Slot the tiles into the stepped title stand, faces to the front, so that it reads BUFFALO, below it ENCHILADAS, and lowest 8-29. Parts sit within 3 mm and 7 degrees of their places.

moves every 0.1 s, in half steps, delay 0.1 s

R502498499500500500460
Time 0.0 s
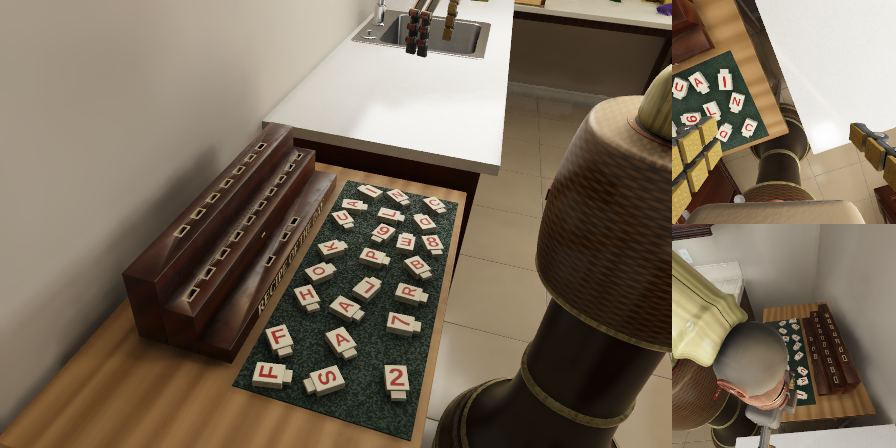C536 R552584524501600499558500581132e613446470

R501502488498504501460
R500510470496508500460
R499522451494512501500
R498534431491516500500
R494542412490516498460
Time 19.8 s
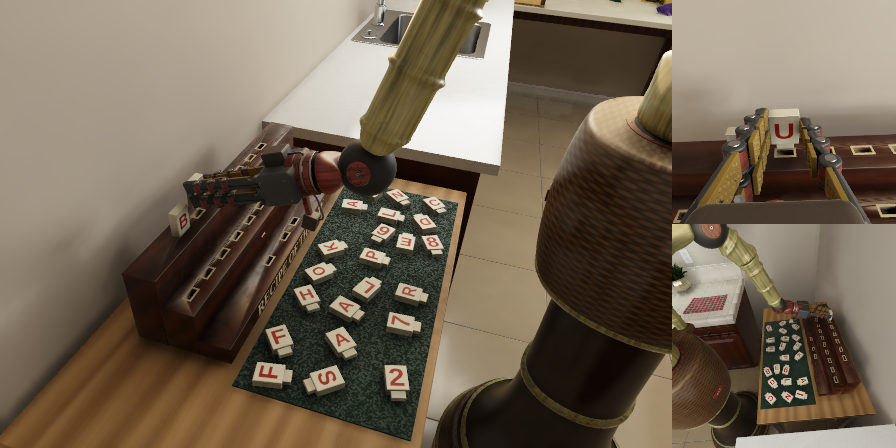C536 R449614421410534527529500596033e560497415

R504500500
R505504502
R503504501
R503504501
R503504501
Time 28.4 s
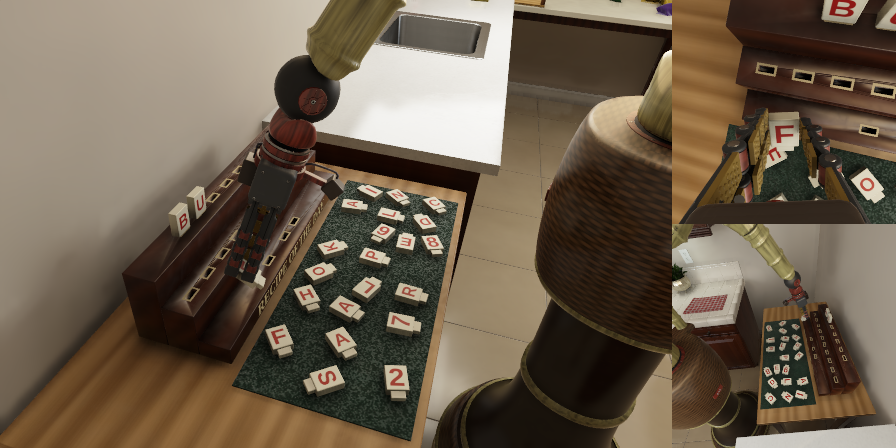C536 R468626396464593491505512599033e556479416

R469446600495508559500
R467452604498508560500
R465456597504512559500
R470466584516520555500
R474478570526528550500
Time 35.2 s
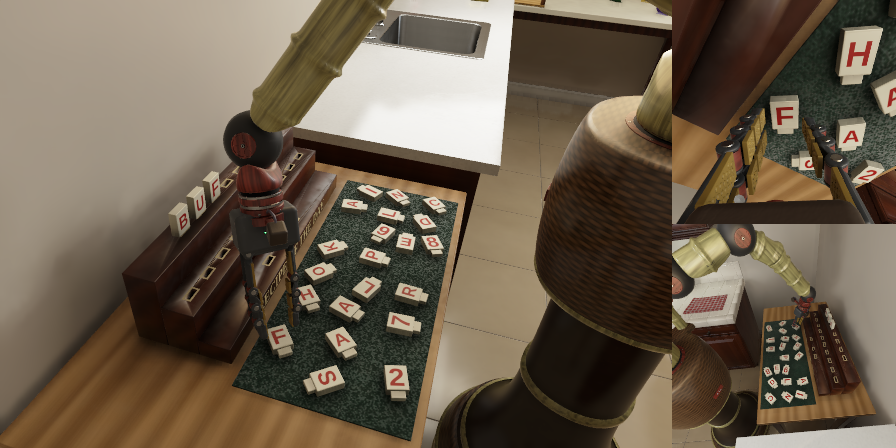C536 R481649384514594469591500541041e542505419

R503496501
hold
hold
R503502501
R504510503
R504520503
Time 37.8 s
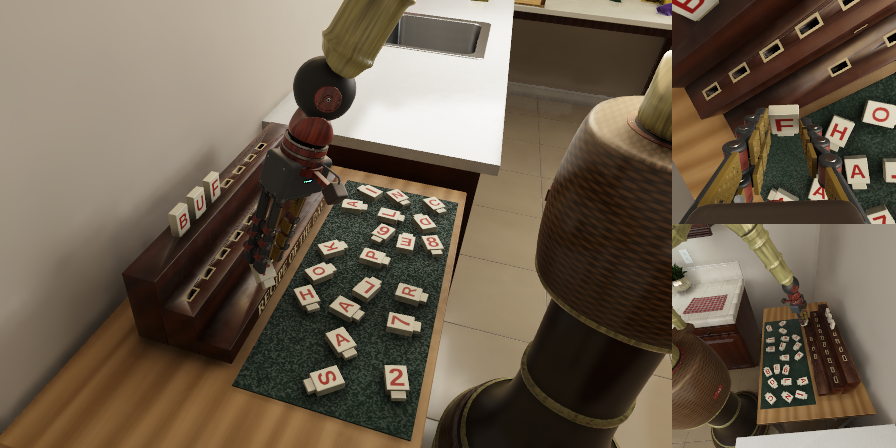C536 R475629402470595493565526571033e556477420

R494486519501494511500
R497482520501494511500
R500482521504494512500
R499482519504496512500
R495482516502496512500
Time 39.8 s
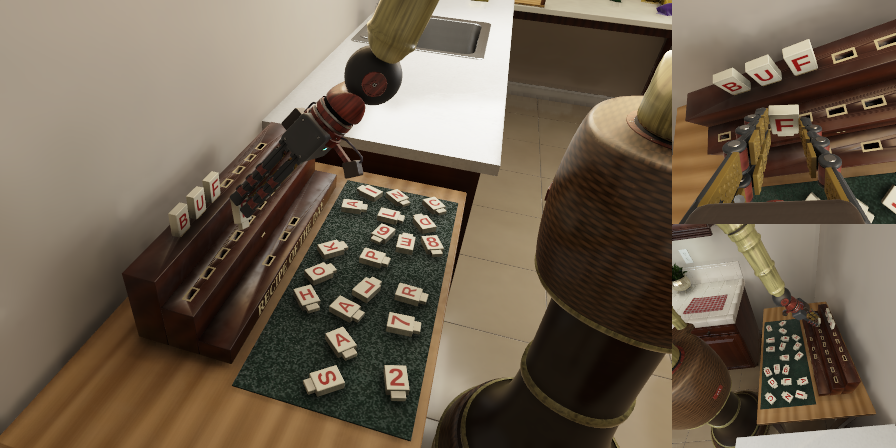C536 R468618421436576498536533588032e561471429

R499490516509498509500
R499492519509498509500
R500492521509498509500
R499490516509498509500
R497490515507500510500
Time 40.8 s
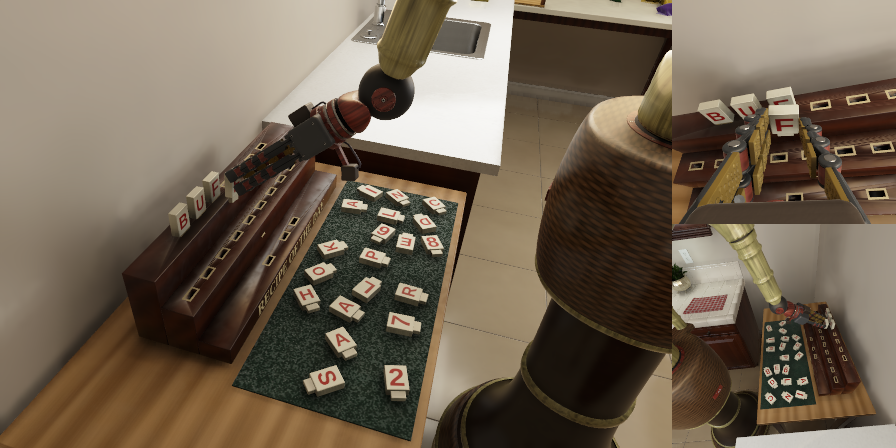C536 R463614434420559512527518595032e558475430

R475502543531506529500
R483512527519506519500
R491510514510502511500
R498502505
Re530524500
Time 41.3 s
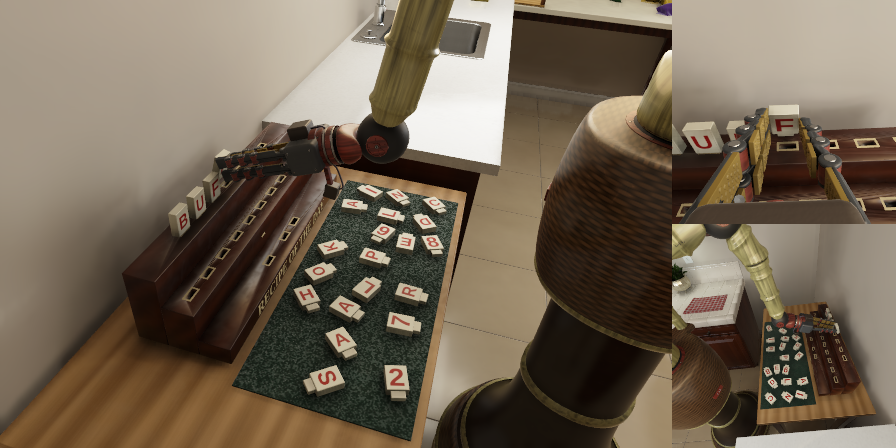C536 R456616445411536526528501596032e550490430

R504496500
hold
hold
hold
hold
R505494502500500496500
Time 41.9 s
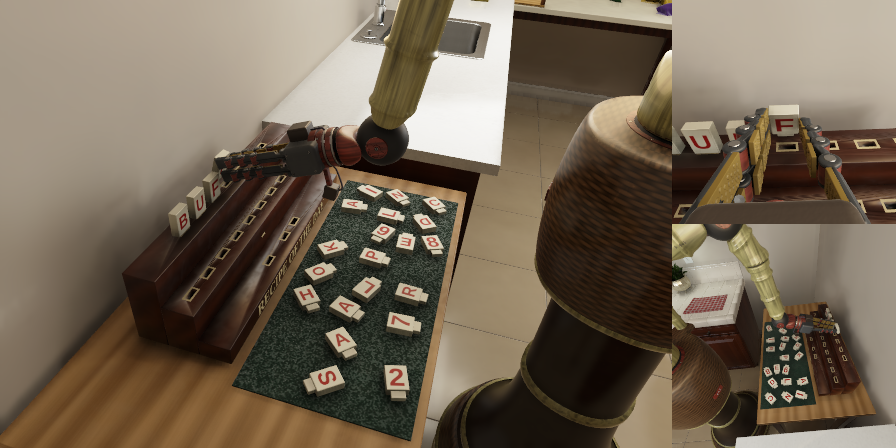C536 R456616445410536526528500596032e550490430

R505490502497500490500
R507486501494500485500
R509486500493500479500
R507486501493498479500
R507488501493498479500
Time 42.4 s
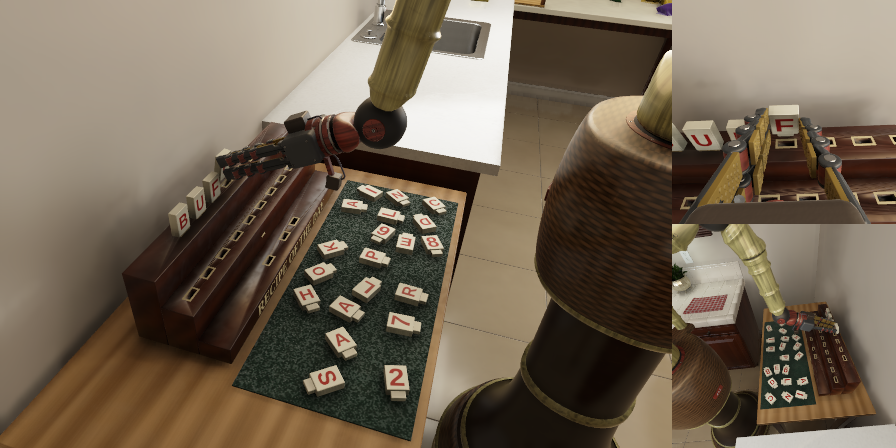C536 R457615445415546525528500596032e553483431

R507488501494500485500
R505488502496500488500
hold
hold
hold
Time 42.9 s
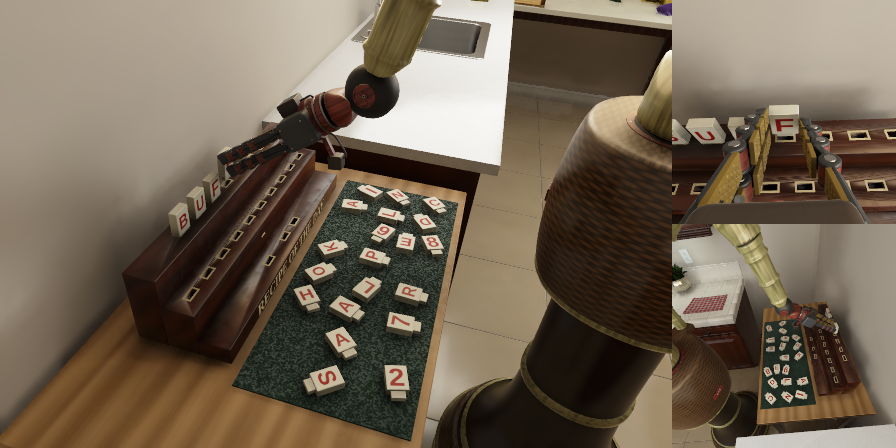C536 R458613445421558522527501596032e557476433

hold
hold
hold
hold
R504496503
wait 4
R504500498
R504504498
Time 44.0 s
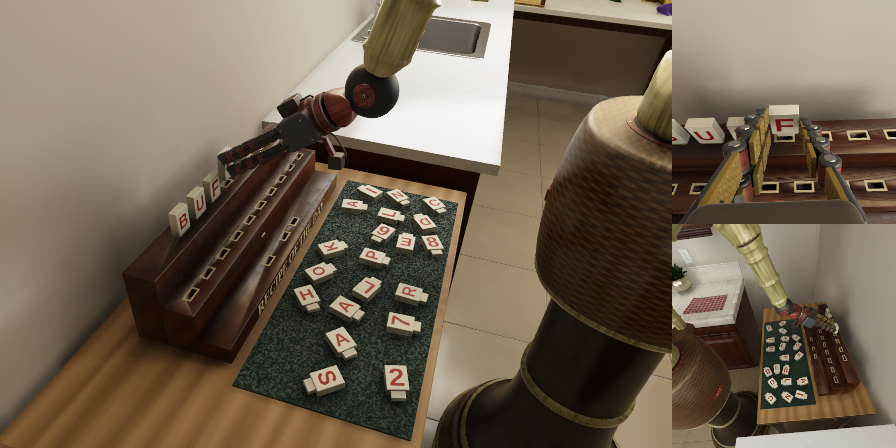C536 R458613445421558522527501596032e557476433

R502506499
R503504501
R503504501
R504504500
R504506500
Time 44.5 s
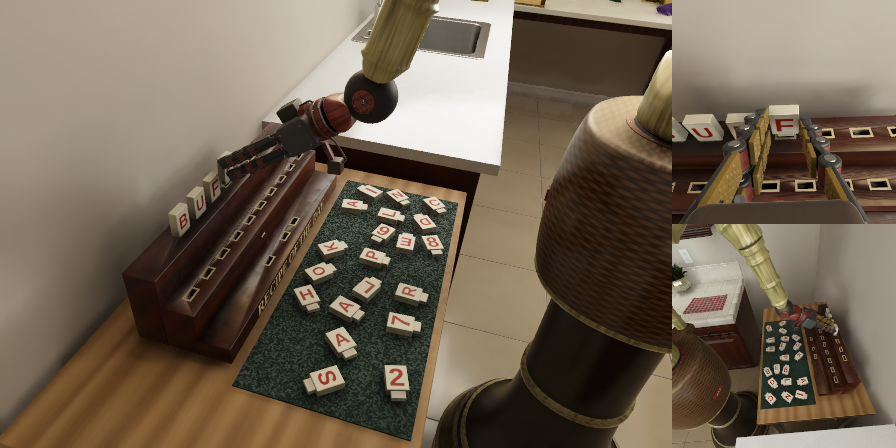C536 R458615445421558522527501596032e556478433

R503506501
R503506501
R503506501
R503506501
R503504501
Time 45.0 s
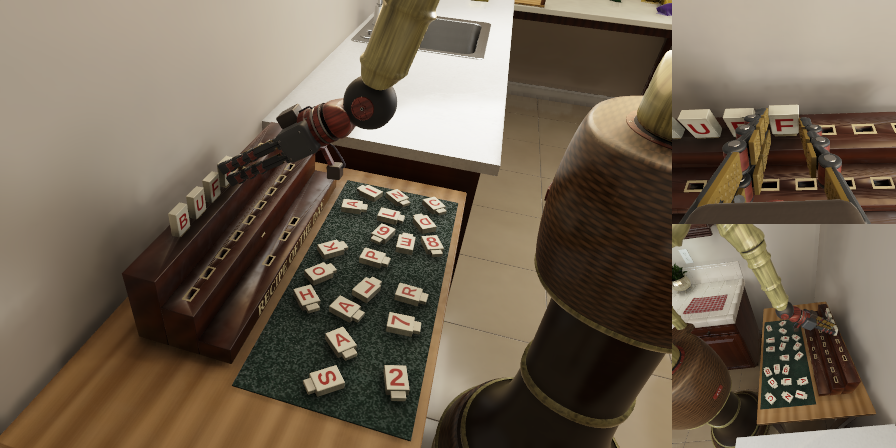C536 R458618445421558522527501596032e555480433

hold
hold
R504498500499500498510
R503498501499500498509
hold
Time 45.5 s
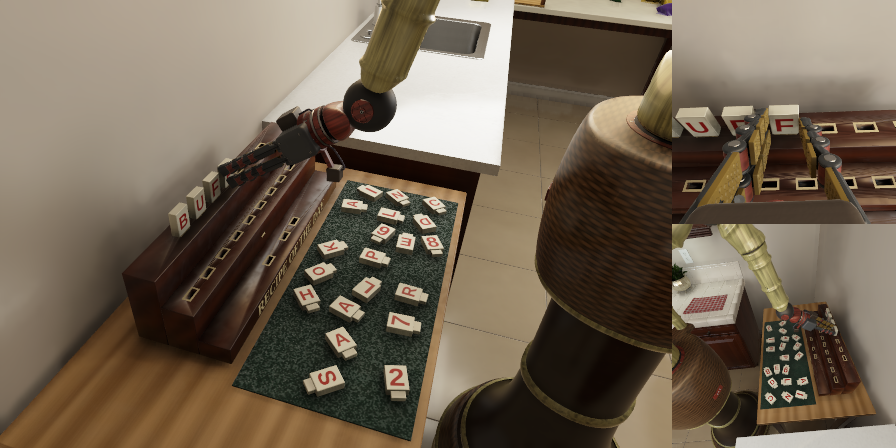C536 R458619445421558522527501596032e554481433

hold
hold
hold
hold
hold
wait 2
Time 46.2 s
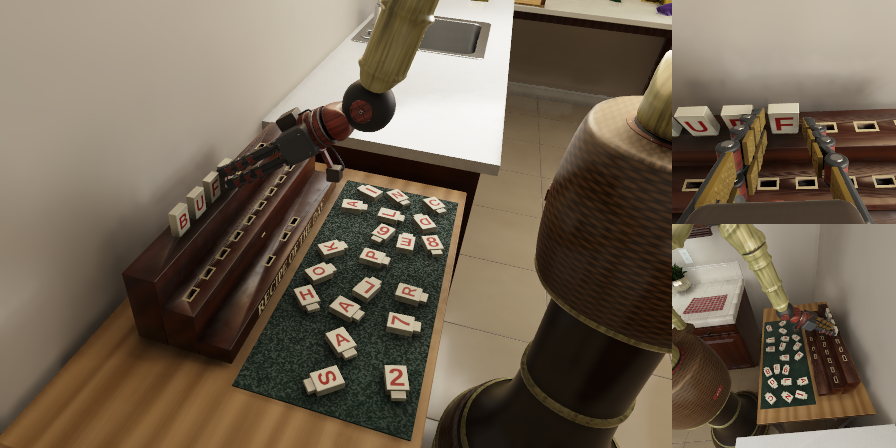C536 R458619445422558522527501596042e554481433

R515486499
R531476495
R546470480493500495500
R555476462479500486500
R559490444464500474500
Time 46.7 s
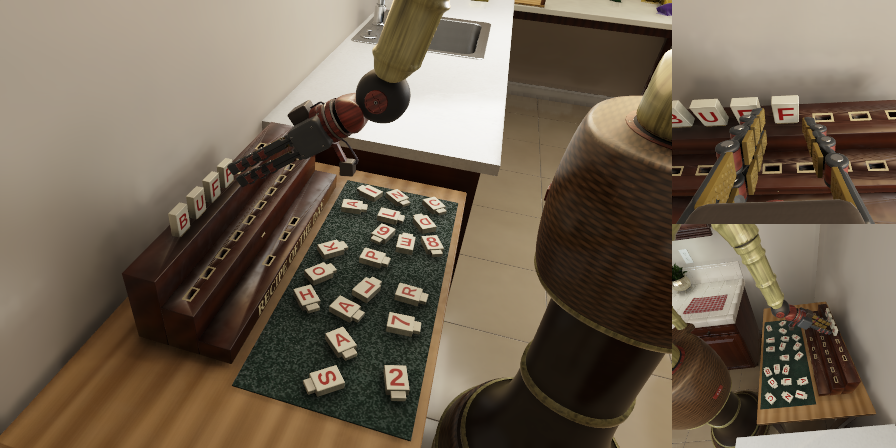C536 R465615442423561519527504596042e558476432

R565512425454504463500
R560520425457506462500
R550524437469508467500
R540522447476508472500
R538520448479508473500
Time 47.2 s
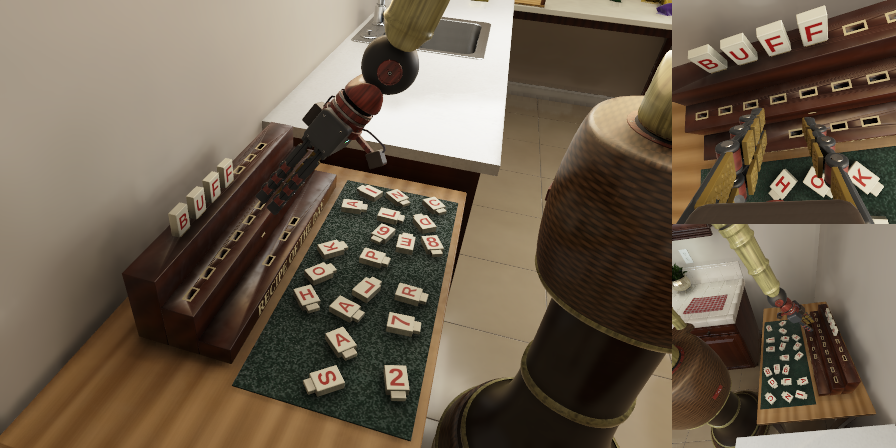C536 R479619424445584499537526589042e565467431

R537520451484510474500
R536522456491510475500
R535524454494510476500
R534522453495510478500
R541530440491514471500
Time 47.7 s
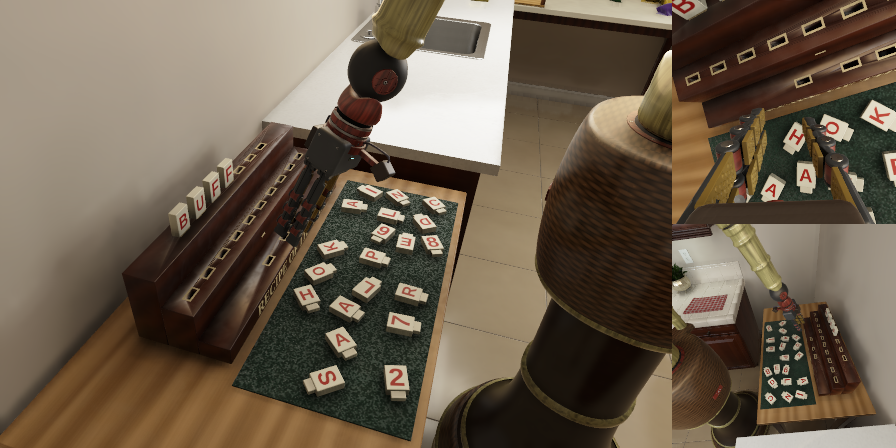C536 R488626412465593494552525582042e564468426

R553546425488520461500
R558556417484526452500
R554560422476532447500
R544554434472534451500
R535546450473532458500
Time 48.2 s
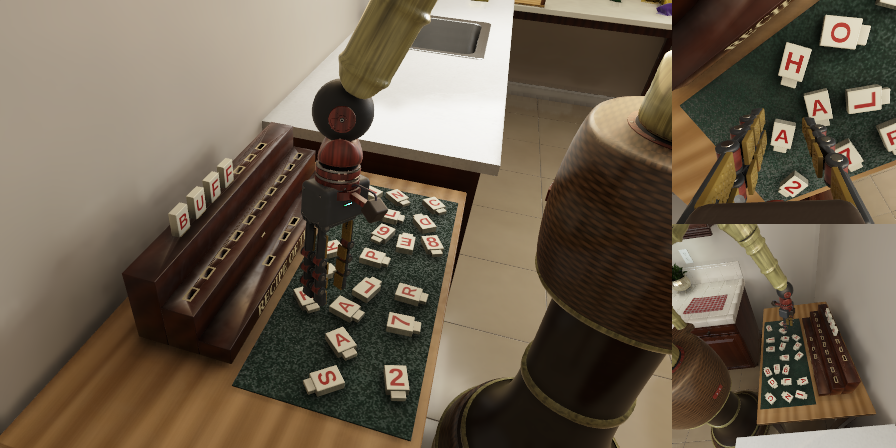C536 R501640392502599484576509564042e557480417

R524536469480526470500
R516532483486516482500
R511522490493508490500
hold
R502498499
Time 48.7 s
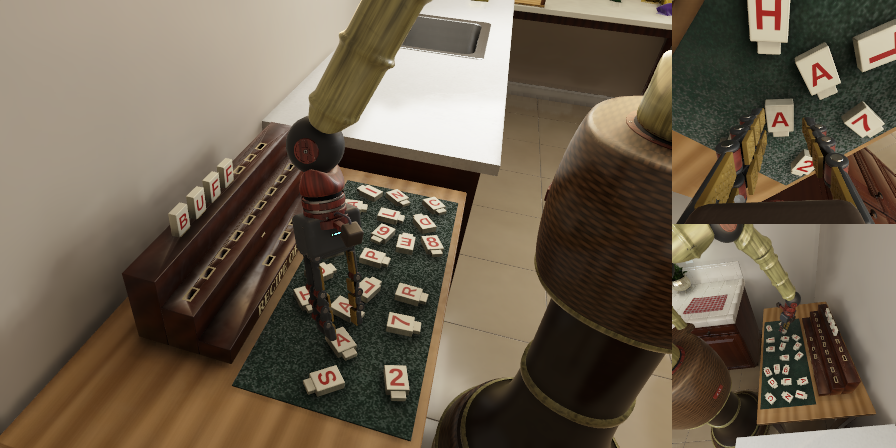C536 R506649385519594471586498551042e549494418

hold
hold
R496498502499502503500
R492500502500502504500
R496502502
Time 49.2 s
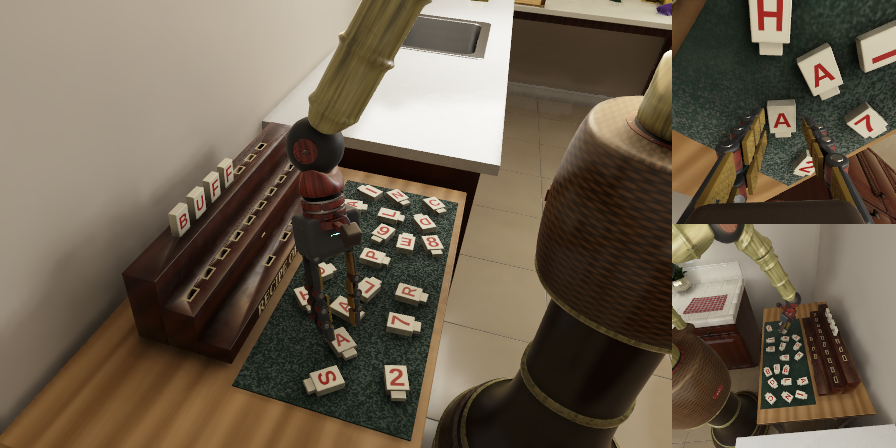C536 R505650386518594470587500550042e549494418

R501508502
R503518501
R504524500500500500484
R504518500
hold
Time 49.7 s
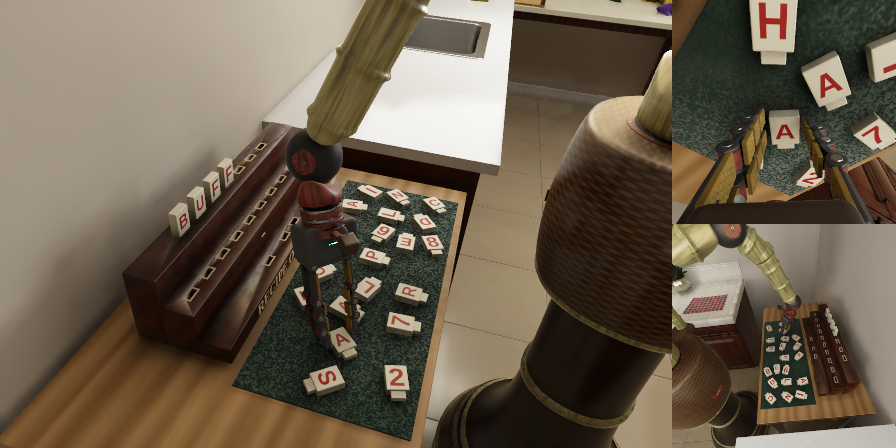C536 R505655386517594470587500550042e547498418

hold
hold
hold
hold
hold
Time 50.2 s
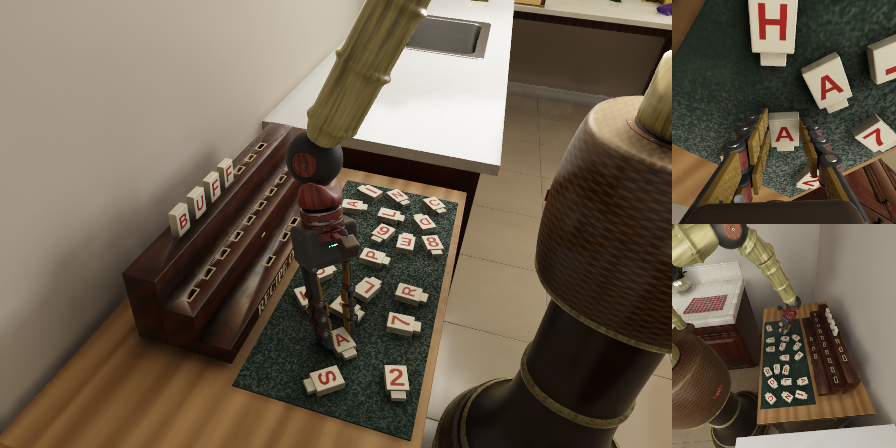C536 R504655386517594470587500550034e547499418

hold
R503496501498500501490
R503492501
R503474501
R502454504502498504500
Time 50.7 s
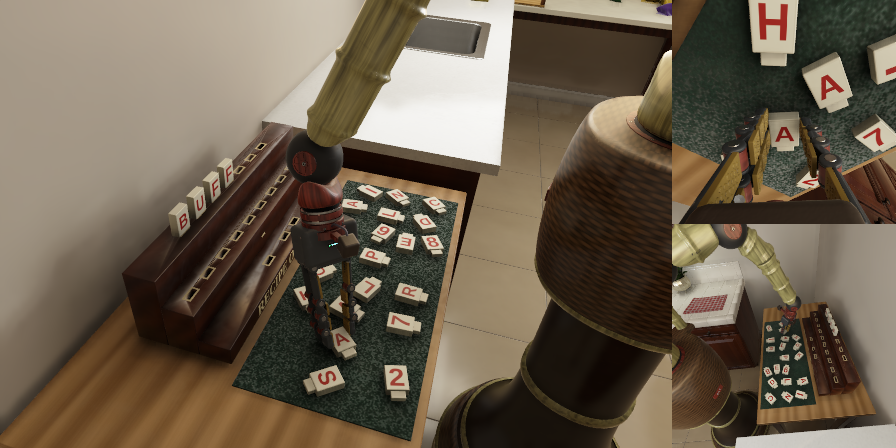C536 R504654386517594469587501550033e547498418

R496446514510488515500
R490450528518478526500
R480450544529470537500
R470448559533466546500
R459442572525468552500
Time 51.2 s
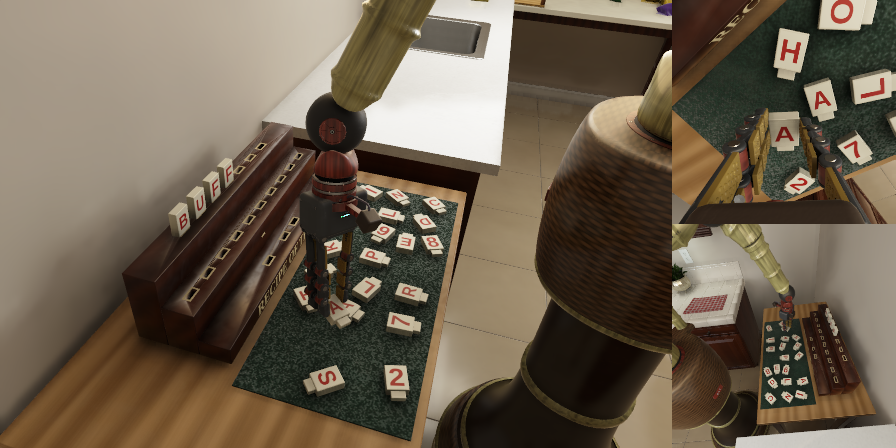C536 R500641393499599486576510565033e555484417

R456442580515474551500
R467456565509484538500
R479472543505490522500
R484482529503492514500
R483482527503494514500
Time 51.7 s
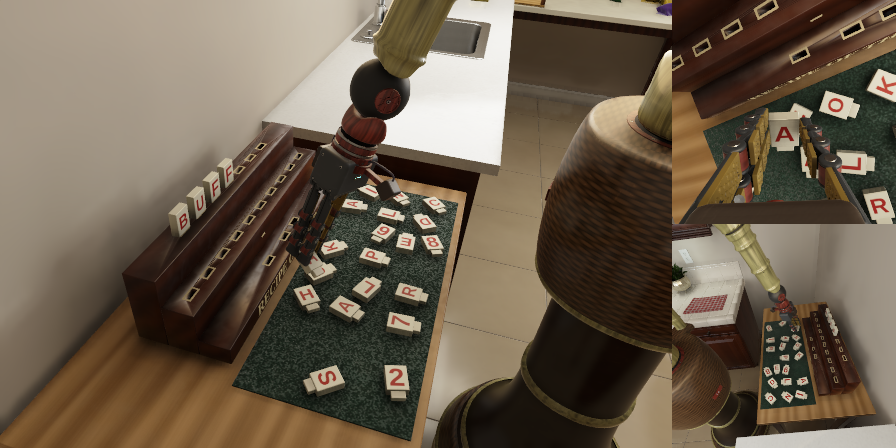C536 R491631409467594494557525578033e562472422

R485482528501496515500
R489480531501496515500
R489480531503494514500
R486480530506494515500
R485484531508496516500
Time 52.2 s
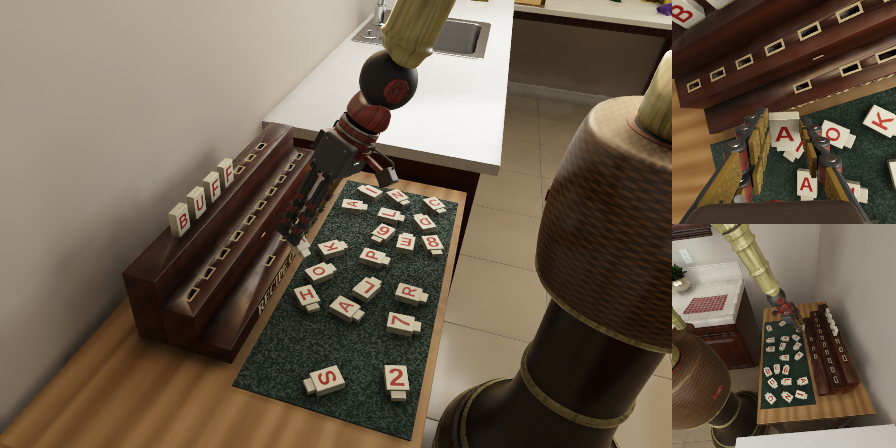C536 R487627416456589493549531582033e564470427

R485484531508496516500
R486484530507496514500
R486482530507496514500
R486480530508496516500
R488482529507496514500
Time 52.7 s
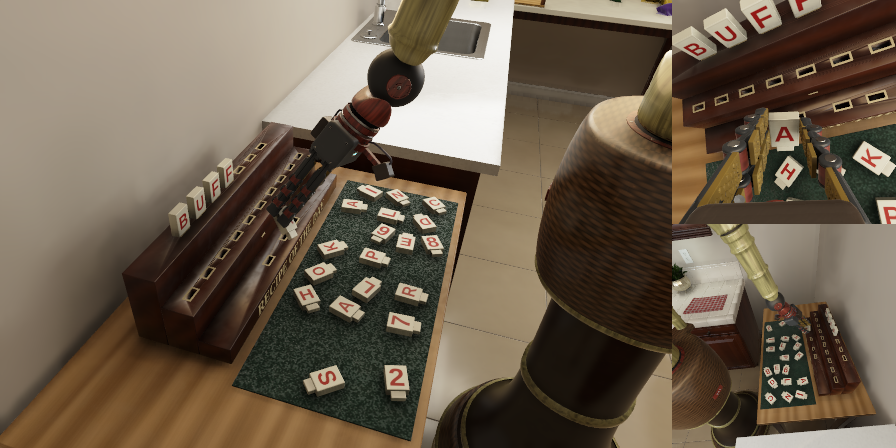C536 R482623424444583497541531586033e564469430

R492488523507498510500
R495492516506498508500
R498494513506498506500
R499494514505500504500
R497492515506500506500
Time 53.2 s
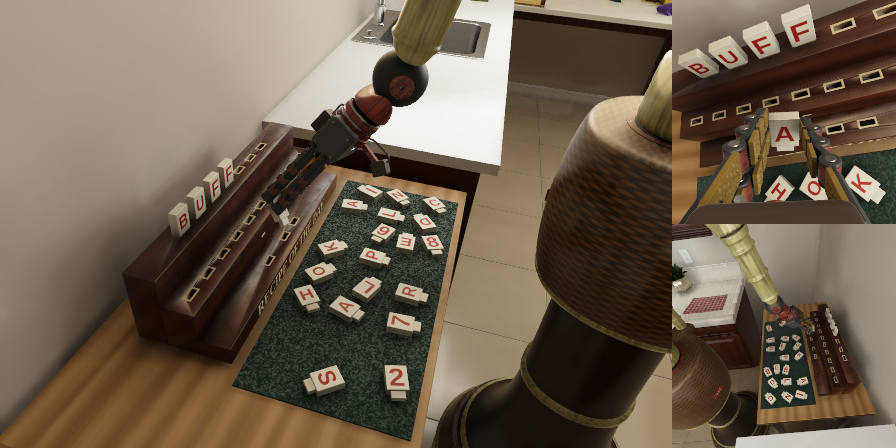C536 R479621429437578500537529588033e564470432

R497492515506500506500
R498492517506500506500
R497490515506498506500
R496490514506498506500
R496490514506500506500
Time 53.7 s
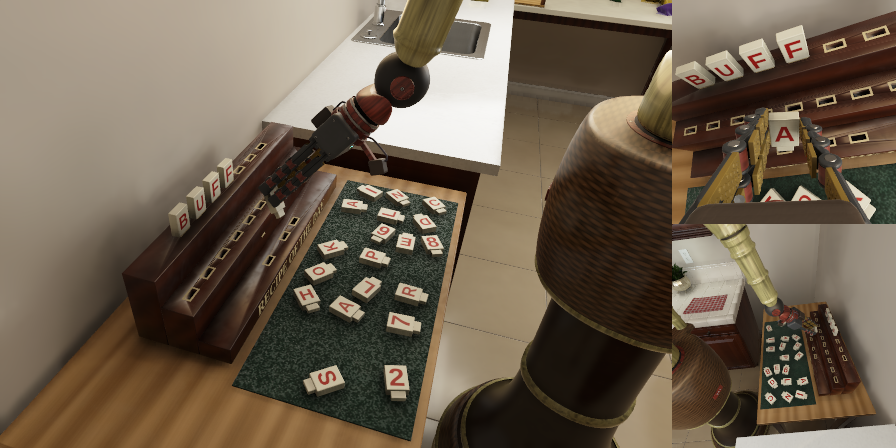C536 R477620433433574504534526590033e564470434

R496490514506500508500
R494490514506498508500
R494490514504498507500
R493490517504500507500
R479482543517500518500
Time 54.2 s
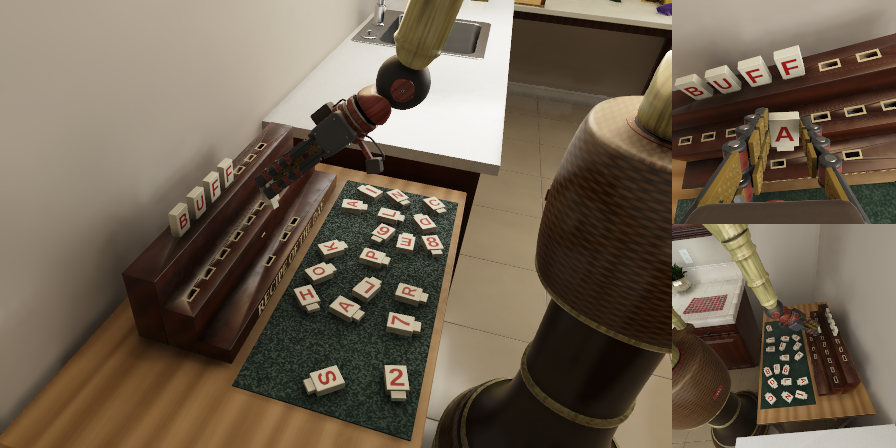C536 R475619437429570506532524592033e563471435

R457472577534498534500
R448474586541500539500
R451482574539502536500
R464492551530504527500
R477502530520504517500
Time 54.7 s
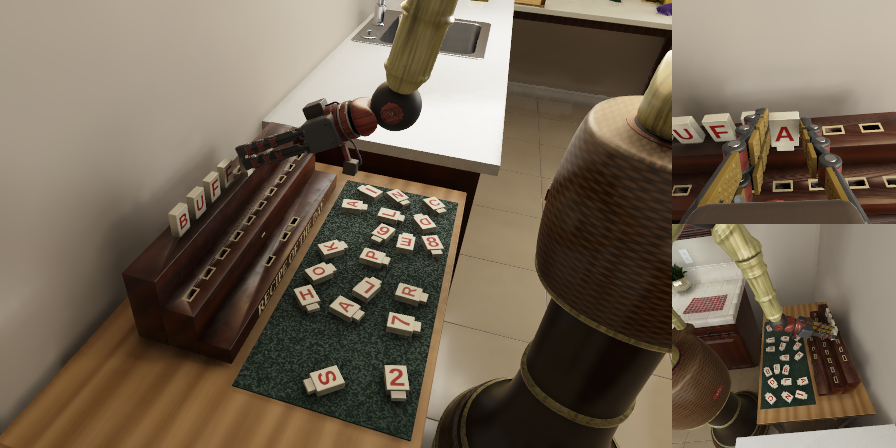C536 R463615455413544522527505596033e557481439

R490502515510502511500
R498500505
hold
R503496501
hold
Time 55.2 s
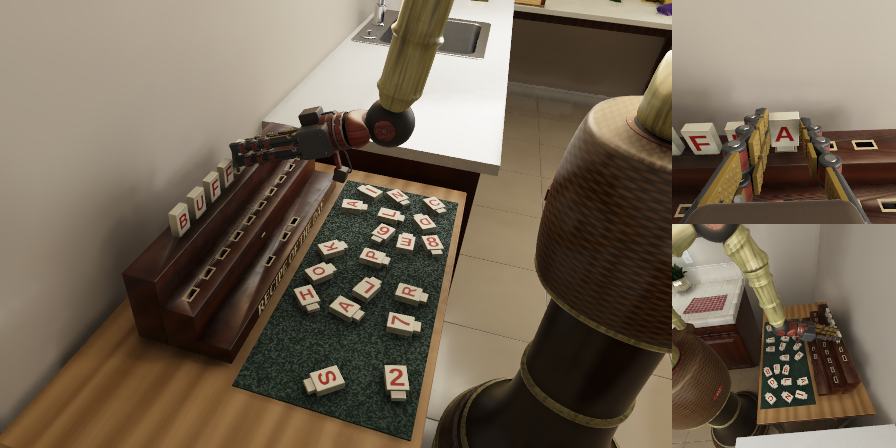C536 R461616458411537526528500596033e553489440

hold
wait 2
R503492501
R499488503501502502500
R499492503
R501500502
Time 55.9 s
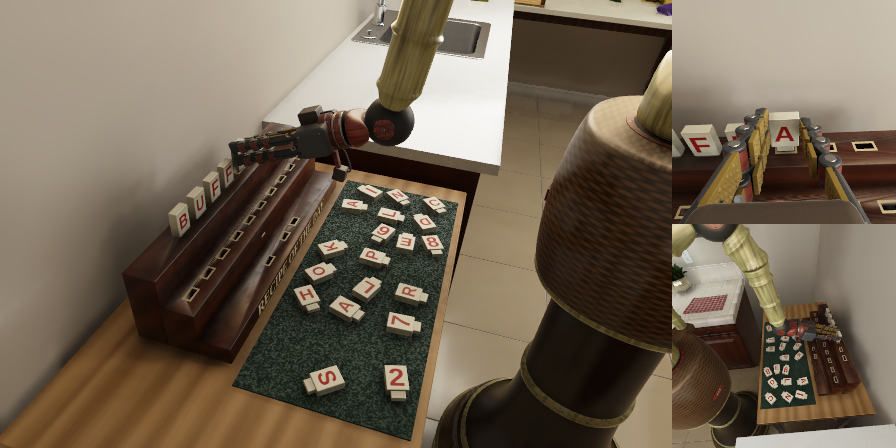C536 R460615458411537527529500596033e553488440

R503504501
R503506501
R503506501
R503504501
R504504500
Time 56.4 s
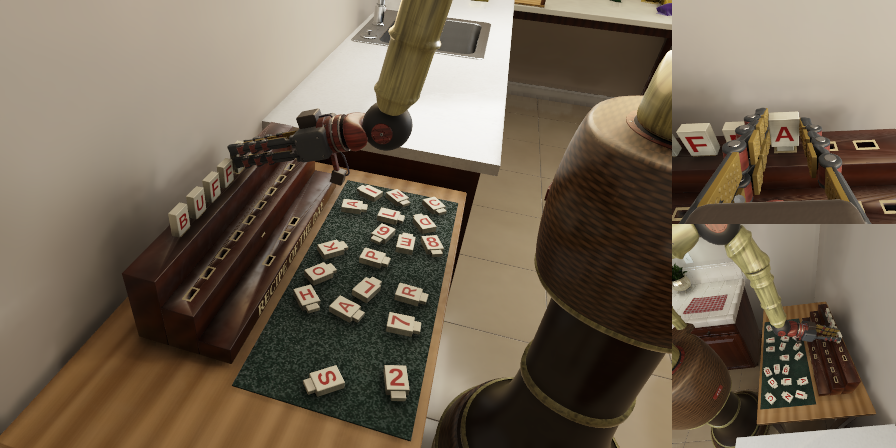C536 R460617458411536527529500596033e552490440

R504504500
R503506501
R503506501
R503504501
hold
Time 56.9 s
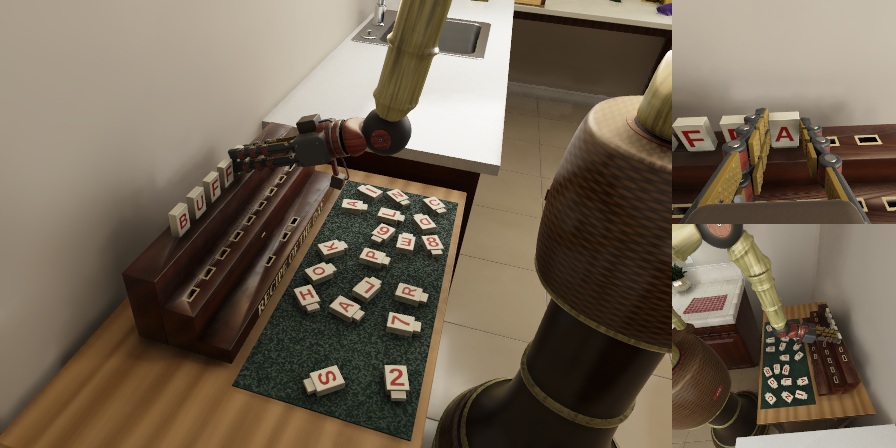C536 R460619458411536527529500596033e551492440

hold
R503498501499500498510
R503498501499500498509
hold
hold
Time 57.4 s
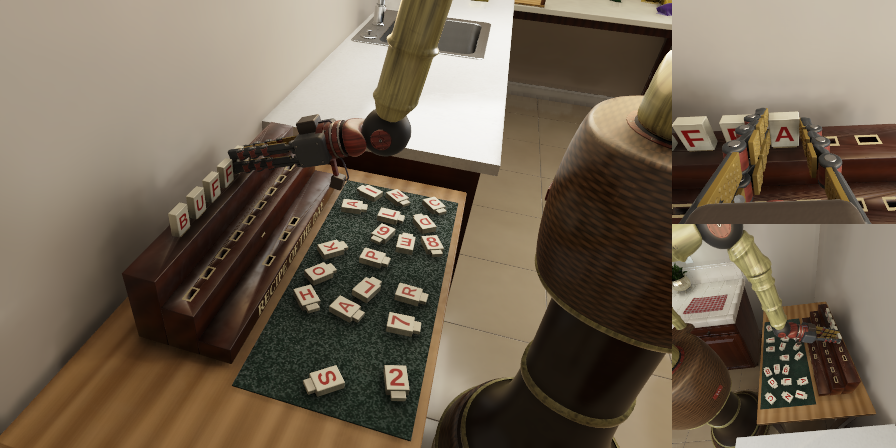C536 R460619458411536527529500596034e551492440

hold
hold
R509494500
R526488493
R545482490501498497500
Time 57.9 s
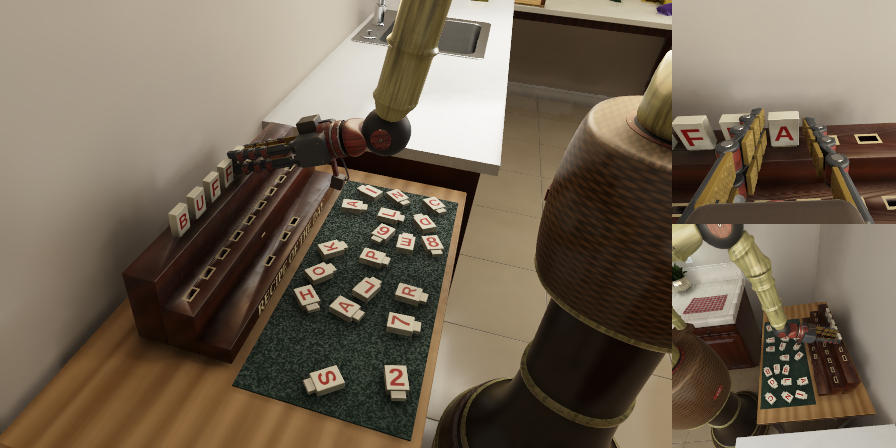C536 R460619458411537527529500596042e551492440

R562482494498496483500
R573488502494494467500
R585502512490492451500
R594520520486492439500
R599530525482496435500
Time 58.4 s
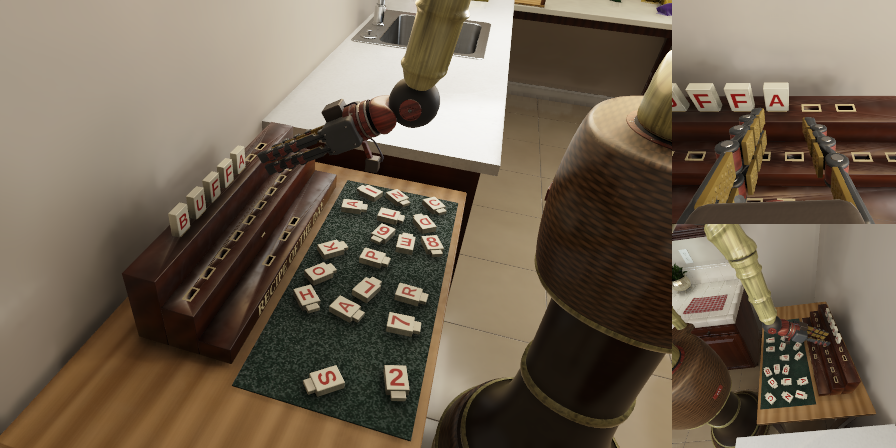C536 R477618458420556522525498597042e561477442

R600536526480498436500
R599540525478502437500
R600542526478506437500
R601546528482506435500
R598550532486506435500
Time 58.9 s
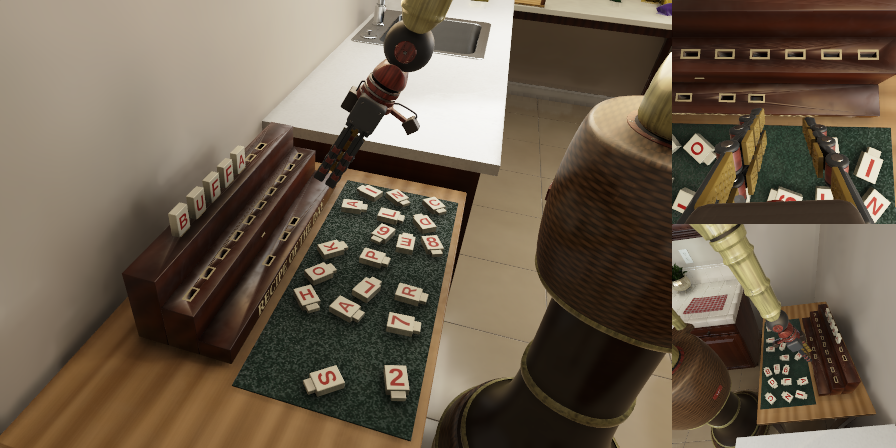C536 R503628464465593507524502597042e568466453

R596554533486508435500
R587554528485510438500
R572552521484508445500
R556548516487506455500
R537540510491504471500
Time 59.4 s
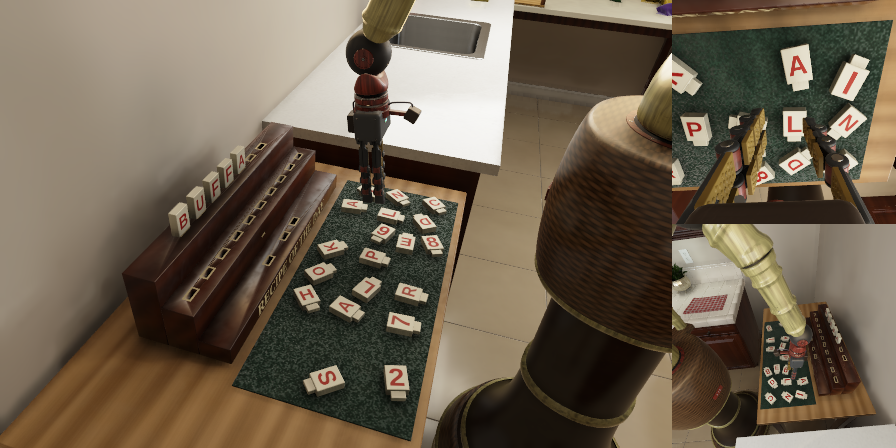C536 R526643471520598493531500595042e558480463

R523530506495502482500
R513514502
hold
hold
R496500502500500504500
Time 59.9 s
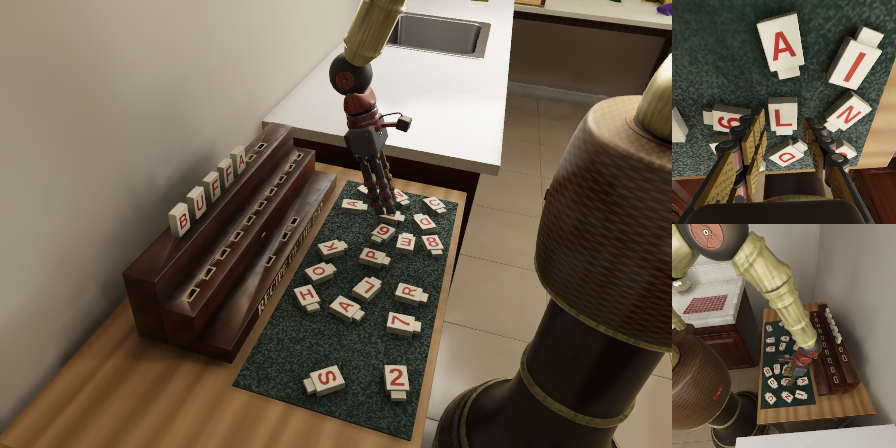C536 R531650472535593488533500595042e553490467

R491502505501502506500
R493504504
R498508501
R503518501
R504524500500500500483
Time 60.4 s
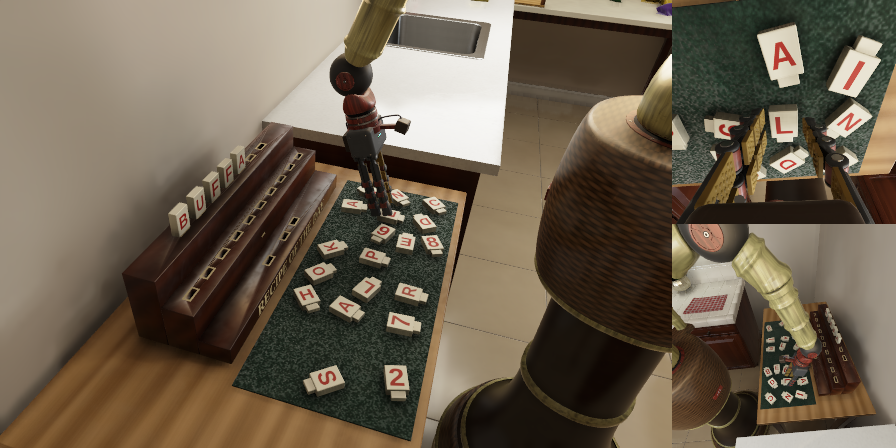C536 R529651473532594488533500594042e553491468

R503516501
hold
R503498501
R504498500501500502500
hold
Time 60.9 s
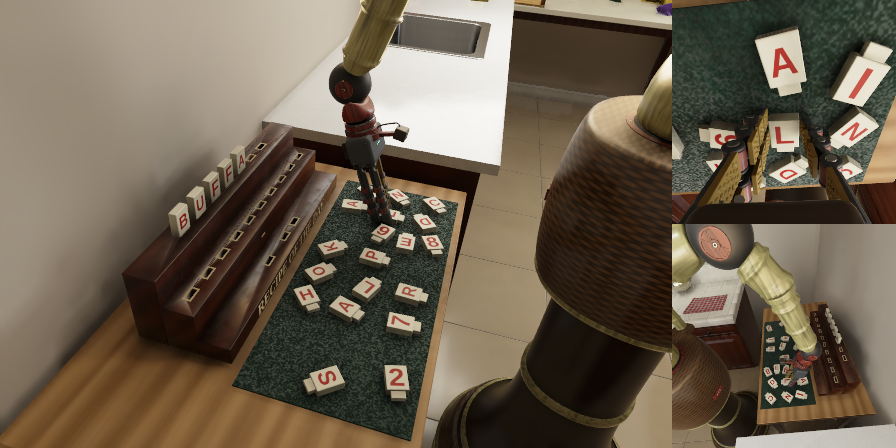C536 R529655473532594488533500594034e551494468

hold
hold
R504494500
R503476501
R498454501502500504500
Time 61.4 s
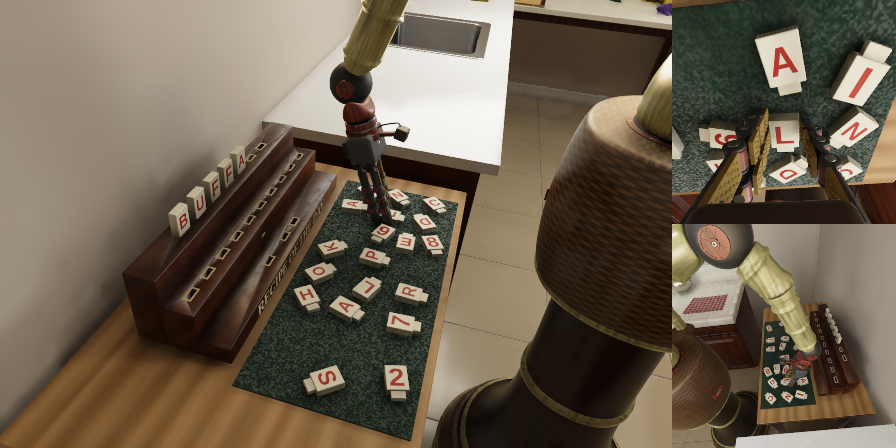C536 R530655473532594489533500594033e552494468

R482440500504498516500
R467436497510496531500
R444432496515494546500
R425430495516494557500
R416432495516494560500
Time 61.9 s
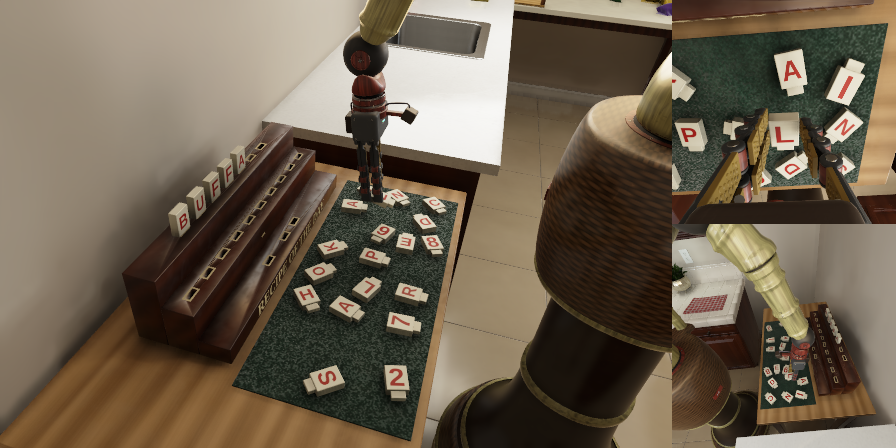C536 R522641473511599496531500595034e560477463

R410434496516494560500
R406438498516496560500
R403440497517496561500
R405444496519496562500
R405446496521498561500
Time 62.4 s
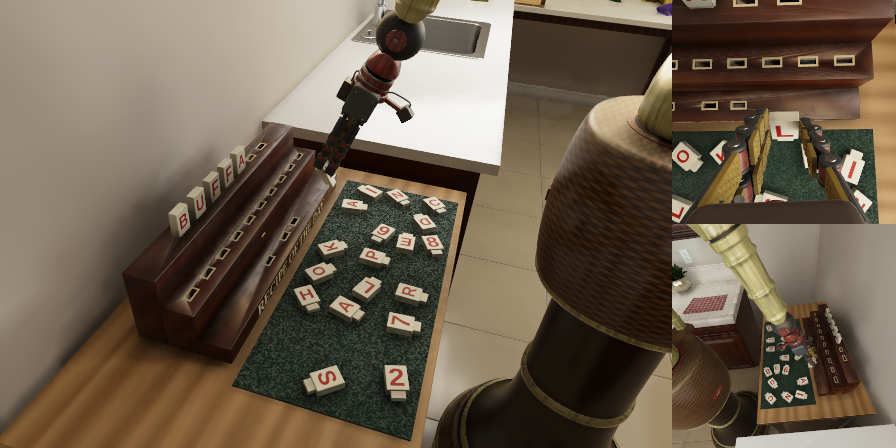C536 R497624471457590510526502597033e569466455

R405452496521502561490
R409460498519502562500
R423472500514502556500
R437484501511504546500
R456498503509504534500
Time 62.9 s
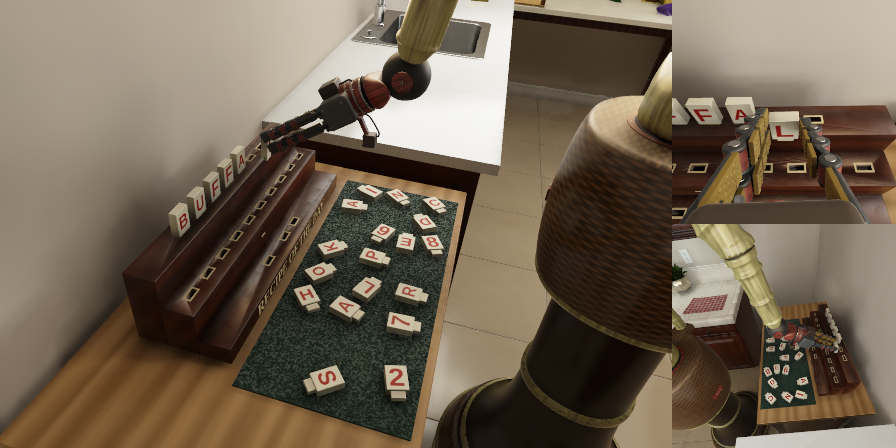C536 R471614470418552523527499596033e562477450

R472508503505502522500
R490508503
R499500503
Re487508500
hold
